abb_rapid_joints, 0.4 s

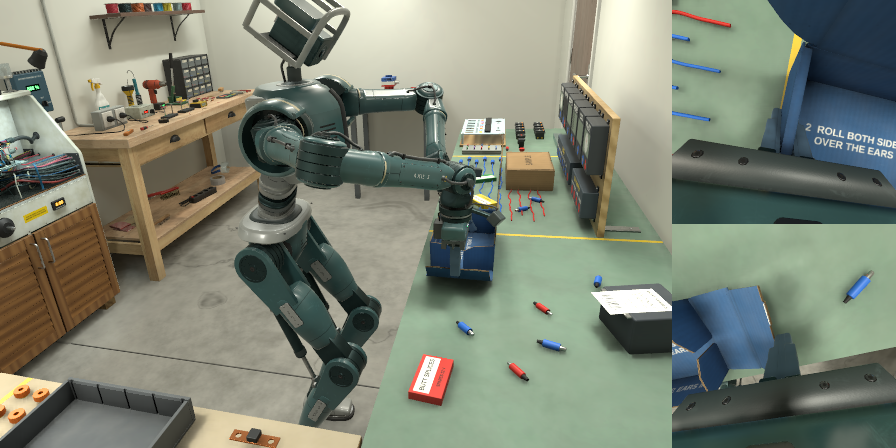R joints 98 55 -113 100 91 -73 46, 464 -291 73, 0 -1 -100, -4 -100 1, 0. L joints 89 24 -117 105 -131 64 -84, 490 70 21, 49 -1 -87, -3 -100 0, 10. Torso joints 372. Base. Camera 515 -1284 607, -28 88 -39, 96 27 -8
T_ROB_R: MoveAbsJ [98.5,54.9,-113.5,99.8,91.4,-73.2,46.2], vmax, fine, tool0;
T_ROB_R: g_MoveTo 0.0;
T_ROB_L: MoveAbsJ [89.5,23.7,-116.9,105.5,-130.8,63.8,-83.5], vmax, fine, tool0;
T_ROB_L: g_MoveTo 9.5;
Set_torso [372.5];
Set_base [0.0,0.0,0.0];

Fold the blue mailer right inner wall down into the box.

T_ROB_R: MoveAbsJ [102.1,50.2,-109.5,101.4,95.3,-78.9,51.9], vmax, fine, tool0;
T_ROB_R: g_MoveTo 0.4;
T_ROB_L: MoveAbsJ [89.0,23.5,-117.2,105.4,-132.2,63.7,-82.7], vmax, fine, tool0;
T_ROB_L: g_MoveTo 8.2;
Set_base [0.1,-0.1,0.0];
